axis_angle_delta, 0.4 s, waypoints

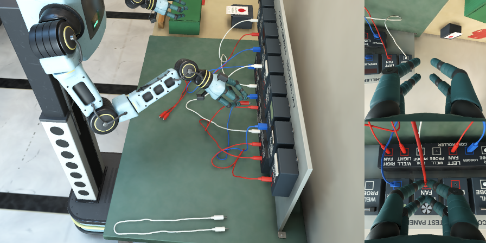R 596 -102 224, 85 -2 -53, 2 100 0, 2, tips 18 -9 131, 19 10 131, -19 6 131, -19 -6 131. L 357 422 228, 87 31 -38, -34 94 1, 18, tips 18 18 131, 19 -17 131, -19 -17 131, -19 17 131. Base. Camera 465 -967 1112, -5 64 -76, 100 8 0

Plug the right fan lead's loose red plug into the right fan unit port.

right position: 3.2 0.1 -0.3; rotation: -0.13 0.06 0.99 1.1; gripper: 0.0; thumb: 0.0 0.6 -0.2; index: 0.0 -1.0 -0.4; middle: 0.0 -0.8 -0.3; ring: 0.0 0.8 -0.3
left position: 0.0 0.0 0.0; rotation: 0.85 -0.53 -0.03 0.1; gripper: 1.9; thumb: 0.0 0.0 0.0; index: 0.0 -0.1 0.0; middle: 0.0 0.0 0.0; ring: 0.0 0.0 0.0
